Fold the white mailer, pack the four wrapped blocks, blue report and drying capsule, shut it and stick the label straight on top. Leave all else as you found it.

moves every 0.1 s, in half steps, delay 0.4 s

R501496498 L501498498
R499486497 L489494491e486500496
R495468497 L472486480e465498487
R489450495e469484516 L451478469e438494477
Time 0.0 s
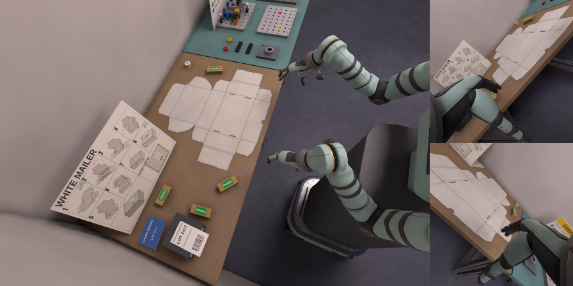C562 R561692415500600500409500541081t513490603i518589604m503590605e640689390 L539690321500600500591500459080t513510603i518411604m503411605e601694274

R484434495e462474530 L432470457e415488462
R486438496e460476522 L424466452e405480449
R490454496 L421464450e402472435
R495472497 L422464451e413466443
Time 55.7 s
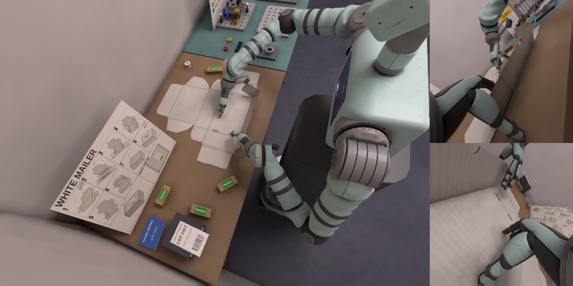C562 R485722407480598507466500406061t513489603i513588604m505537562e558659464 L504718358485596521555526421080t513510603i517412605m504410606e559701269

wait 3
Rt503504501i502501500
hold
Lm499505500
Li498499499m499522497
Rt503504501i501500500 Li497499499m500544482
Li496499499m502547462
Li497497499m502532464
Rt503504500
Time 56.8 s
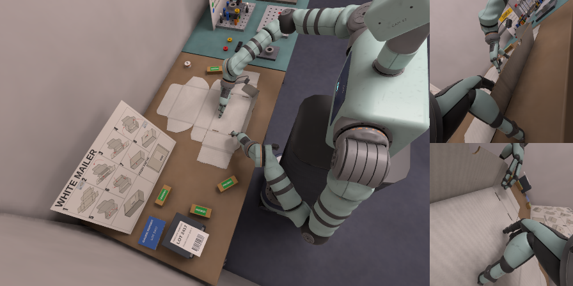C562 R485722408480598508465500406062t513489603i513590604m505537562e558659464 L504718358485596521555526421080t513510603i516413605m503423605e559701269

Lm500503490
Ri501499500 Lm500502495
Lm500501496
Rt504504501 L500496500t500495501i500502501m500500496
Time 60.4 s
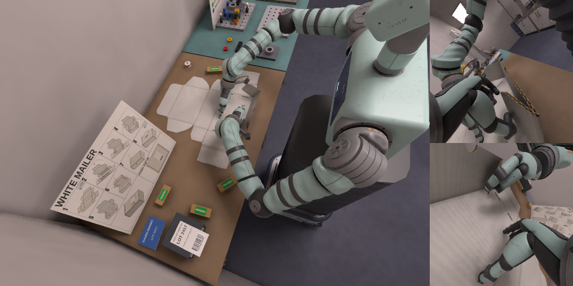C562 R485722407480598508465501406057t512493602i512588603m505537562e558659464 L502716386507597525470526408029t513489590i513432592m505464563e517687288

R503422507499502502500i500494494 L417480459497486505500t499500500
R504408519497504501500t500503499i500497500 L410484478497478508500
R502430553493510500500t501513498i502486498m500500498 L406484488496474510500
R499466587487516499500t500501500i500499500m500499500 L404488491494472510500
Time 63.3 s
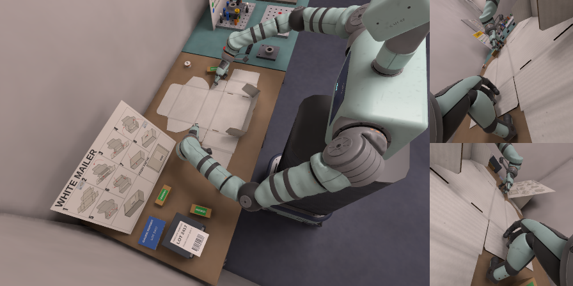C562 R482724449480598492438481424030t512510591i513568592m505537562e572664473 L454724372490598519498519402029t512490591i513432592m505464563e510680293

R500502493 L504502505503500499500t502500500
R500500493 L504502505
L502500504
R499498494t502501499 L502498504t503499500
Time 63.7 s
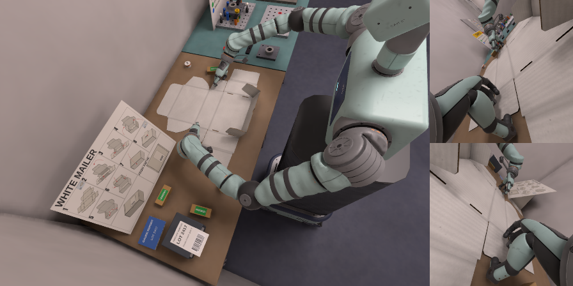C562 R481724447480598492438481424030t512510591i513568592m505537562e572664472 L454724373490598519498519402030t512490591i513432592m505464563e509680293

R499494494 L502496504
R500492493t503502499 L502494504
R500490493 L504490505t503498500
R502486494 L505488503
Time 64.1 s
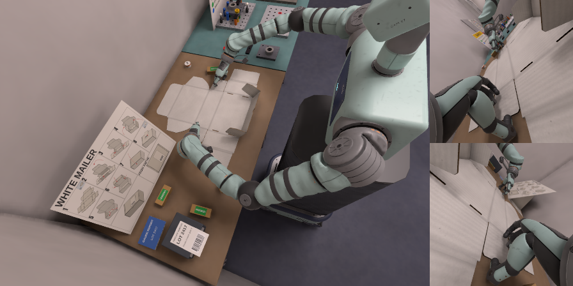C562 R481724447480598492438481424031t512509591i513568592m505537562e572664472 L454724373490598519498519402030t512491591i513432592m505464563e509680293

R502484494499500502500t502503499 L505486503
R500486493498500503500 L505484503504500500500t502496499
R500486493496500502500 L504484505506500499500t501496498
R501484491496500502500t502503498 L504484505506500499500t501495498
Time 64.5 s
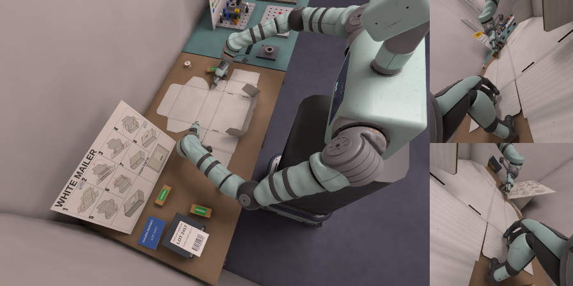C562 R481723447480598492438481423031t513509591i513568592m505537562e572663473 L454723373490598519498519402032t513492592i513432592m505464563e509680293

R499482490495500504500 L506484506507500500500
R499482490495500504500t502504498 L507482507t502495498
R499484490495500504500t501504498 L506482509507500500500
R499484487495500504500 L506484509507500500500t503495498
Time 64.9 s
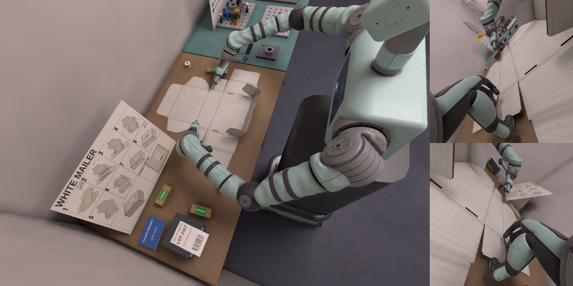C562 R481720447478597490439478424031t513509591i513568592m505537562e573663474 L454720373490597522497522403031t513491591i513432592m505464563e509680292

R497482486492500505500t501504498 L505482510507500500500t503495497
R497486486492500505500 L505484510507500500500
R500492496 Lt500501500
Rt500499500 L503496499503498499500t498504501
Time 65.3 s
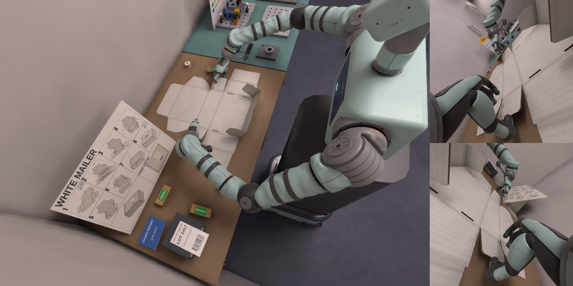C562 R481717446476596488440475424030t513510591i513568592m505537562e574662474 L455717374490596526497526403030t512490591i513432592m505464563e509680291

Rt500498500 L504496498
Rt499496501 L504496498500500500500
R501496498
L499498497
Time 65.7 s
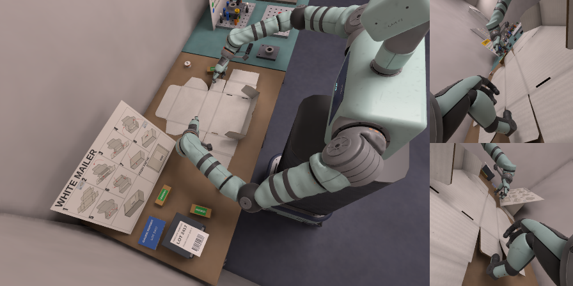C562 R481715445474595484441472425026t514514590i513568592m505537562e575663474 L455715376490595529498529404028t514488590i513432592m505464563e510681291

R503498507504500498500 L494498480497500501500
R508500514506500494500 L490500460493498500500
R508504514507500493500 L491504461490498501500
R507508512509500494500 L494508475488498500500
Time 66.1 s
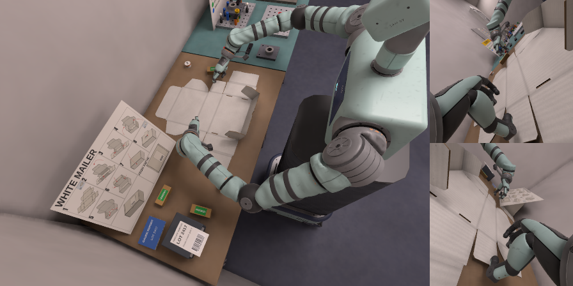C562 R481715445474595485440472425030t513510591i513568592m505537562e574663474 L455715375490595529497529404029t513489591i513432592m505464563e510681291

R503510507508500495500 L498510489491498499500
R502512501e489496495 L500512500496500500500
R502508497501500498500e490496496 L503508502497500501500
Re495500497
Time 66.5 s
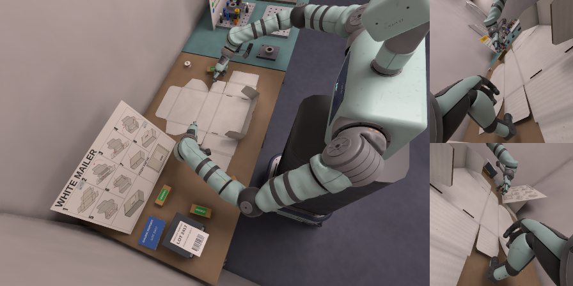C562 R482717448479597490439479423030t513510591i513568592m505537562e574661475 L453717368490597521499521402029t513489591i513432592m505464563e509679288

hold
hold
hold
hold
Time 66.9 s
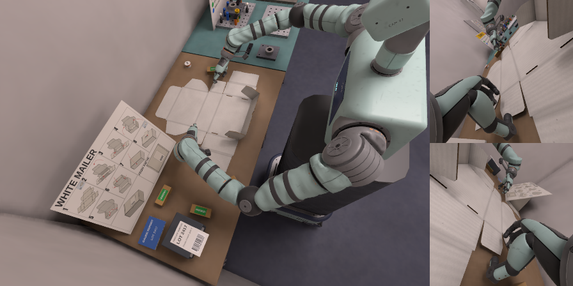C562 R482719448480598491439481423030t513510591i513568592m505537562e573661475 L453719368490598520499520402029t513489591i513432592m505464563e509679288

L500496500
L502496501
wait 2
R498500492 L499508494
R495502485 L498520492
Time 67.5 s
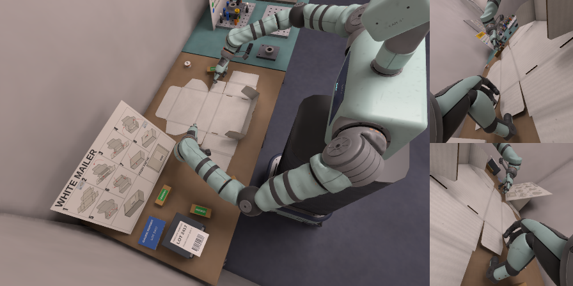C562 R482719448480598491439481423030t513510591i513568592m505537562e573661475 L453719368490598520499520402029t513489591i513432592m505464563e509679289

R497506486 L500520493
R500508493499500502500 L502516497
R502504494 L503510502
R501500491 L505502508
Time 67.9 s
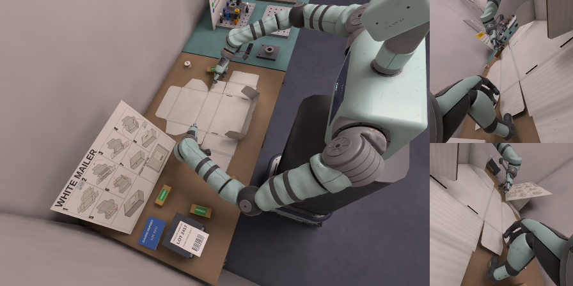C562 R481720447480598491439481423030t513510591i513568592m505537562e572661474 L453722368490598520499520402029t513489591i513432592m505464563e510680289

R499500490 L505502510
R496500491 L505502510t501501500
R496498491 L505502508
R498498492 L505502508
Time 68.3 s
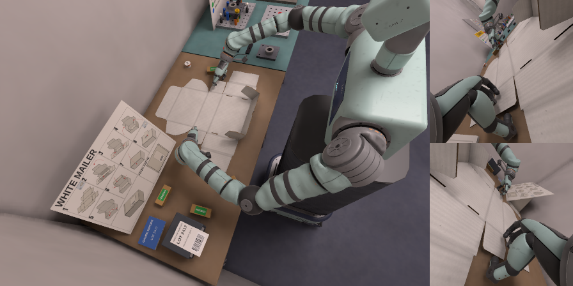C562 R481721445479597491439480423030t513510591i513568592m505537562e571663473 L453724368490598520499520402029t512489590i513432592m505464563e510680290

R500498493 L505502508
R500496493 L506502506t502500500
R499494494 L506500506
R499492494 L504498505
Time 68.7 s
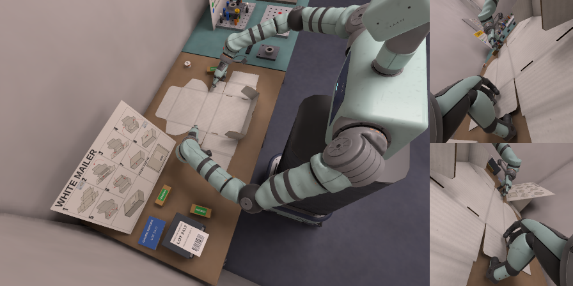C562 R480722444479597491439480423030t513510591i513568592m505537562e571663472 L453724369490598519499519402030t512490591i513432592m505464563e510680291

R499492494499500502500t502503499 L504496505t503498500
R500492496 L504494505
R502492494496500502500t502504499 L505492503t503497500
R502490494 L505490503
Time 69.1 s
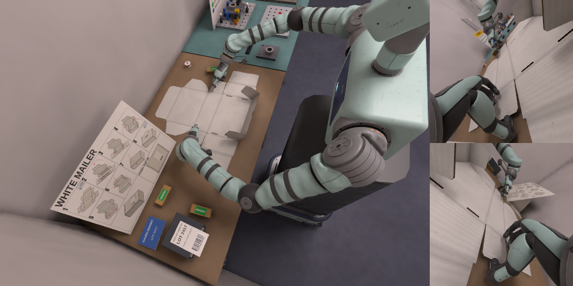C562 R480722443480597491439480423032t512508591i513568592m505537562e571663472 L453724370490598519499519402031t512492591i513432592m505464563e510680291

R500490493 L505488503503500499500t502496499
R500492493499500502500t503504498 L504488505
R500492493498500503500 L504488505504500500500t502495499
R500492493t503504498 L506486506
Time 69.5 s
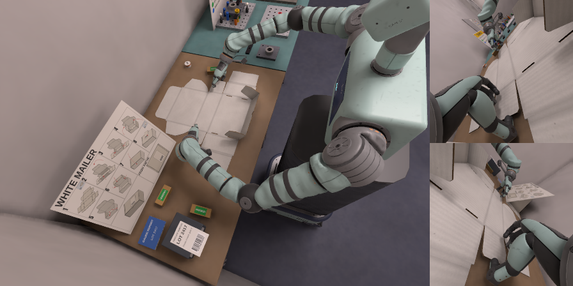C562 R480720443479597489440478423031t512509591i513568592m505537562e571663473 L453723370490598519499519402032t513492592i513432592m505464563e510680291

R499490490496500502500 L506484506506500499500t502496498
R499490490 L506484506506500499500t502496498
R500490488496500502500 L505486508507500500500t502496498
R499490487495500504500 L506484509507500500500
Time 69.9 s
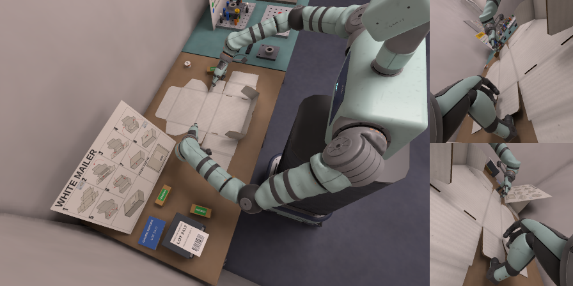C562 R480719443477597489440477423030t512510591i513568592m505537562e572662473 L454721370490597521499521402030t513491591i513432592m505464563e510680290

R499490487495500504500 L508482510507502500500
R499490487495500504500 L507484512507502500500
R498494489t503502499 L505490508
Rt500499500 Lt501500500
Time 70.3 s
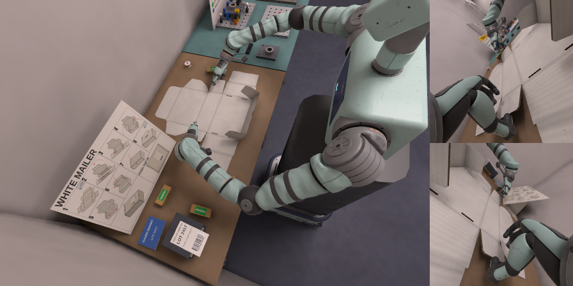C562 R480717443476596487441475424029t512511591i513568592m505537562e572662473 L454718371490596525498525403029t513489590i513432592m505464563e510680289

R503494499t499497501 Lt499503501
Rt498497501
L503496499t498503501
hold
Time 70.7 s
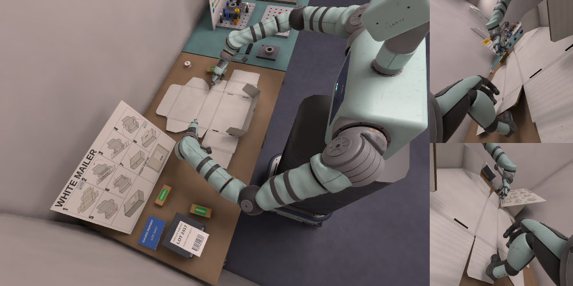C562 R479716441474595485441472424027t515513590i513568592m505537562e572663473 L454715372491595529498528404026t515486590i513432592m505464563e510680289

R506498509501502498500 L500498496
R516498531505502496500 L497498486494500501500
R520502539506502494500 L497502482490500501500
R515506529507502493500 L496506483488498500500
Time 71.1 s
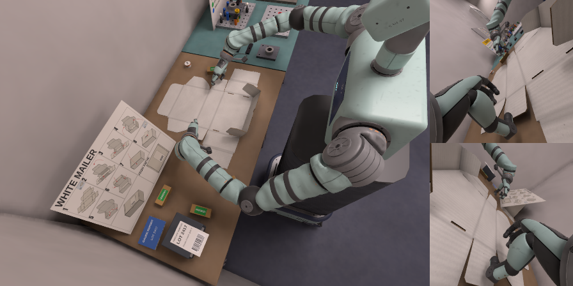C562 R479715441474595485441472424030t513510591i513568592m505537562e573663474 L455715372490595529498529404029t513489591i513432592m505464563e510680289

R509510513507500493500 L498510489491498499500
R502512501507500497500 L500512496493500500500
R499510497504500498500 L501510498
hold
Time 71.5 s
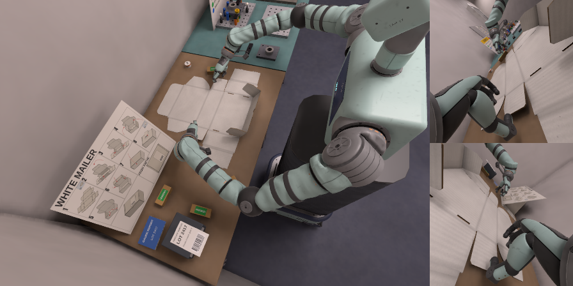C562 R482717448478597489439477424030t513510591i513568592m505537562e575661475 L453716369490597523498523403029t513490591i513432592m505464563e509679288

L503498499
hold
hold
R503504502 L505498508
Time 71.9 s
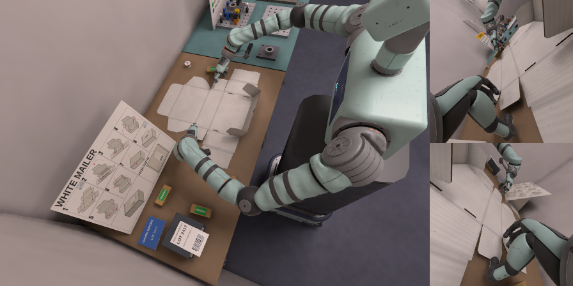C562 R482719449480598492439481423030t513510591i513568592m505537562e573661475 L453719369490598520498520402029t513490591i513432592m505464563e509679289

R505512508 L508498514
R504516505 L509500513503500499500
R503514499 L507504507506500499500
R502508494 L504504505504500500500
R499500490 L504500505
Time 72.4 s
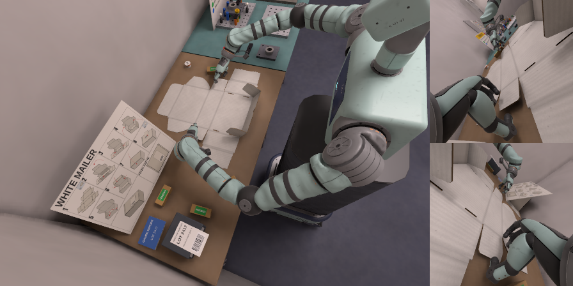C562 R483721449480598491439481423030t513510591i513568592m505537562e574662474 L454719370490598520498520402029t513490591i513432592m505464563e509679290

R498498489 L506498506
R498498489 L506498509
R499498490 L505498508
R500498493e492494497 L504500505
